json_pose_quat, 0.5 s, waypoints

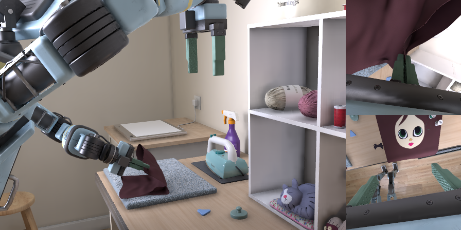R 487 -377 483, 0 0 -100, 0 -100 0, 110. L 504 180 109, 88 -2 -48, 48 -2 88, 2. Camera 161 -1067 523, 34 92 -17, 94 -35 -4
{"right": {"position": [0.487, -0.377, 0.483], "rotation": [0.000, -1.000, 0.000, 0.000], "gripper": 0.110}, "left": {"position": [0.504, 0.180, 0.109], "rotation": [0.364, 0.619, 0.596, 0.360], "gripper": 0.002}}

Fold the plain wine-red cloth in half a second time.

{"left": {"position": [0.470, 0.182, 0.081], "rotation": [0.353, 0.625, 0.601, 0.351], "gripper": 0.000}}
